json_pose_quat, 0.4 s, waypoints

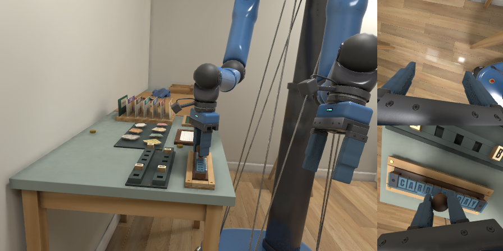R 448 75 69, 0 0 -100, -6 -100 0, 30. L 429 460 161, 31 9 -95, -45 -87 -23, 94. Base. Camera 896 736 348, -50 -83 -25, -86 50 7
{"right": {"position": [0.448, 0.075, 0.069], "rotation": [0.002, 1.000, -0.028, -0.001], "gripper": 0.030}, "left": {"position": [0.429, 0.460, 0.161], "rotation": [0.082, -0.955, 0.246, -0.143], "gripper": 0.094}, "base": [0.000, 0.000, 0.000]}

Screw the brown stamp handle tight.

{"right": {"position": [0.447, 0.075, 0.069], "rotation": [0.001, 0.915, -0.404, -0.002], "gripper": 0.022}, "left": {"position": [0.430, 0.460, 0.161]}}
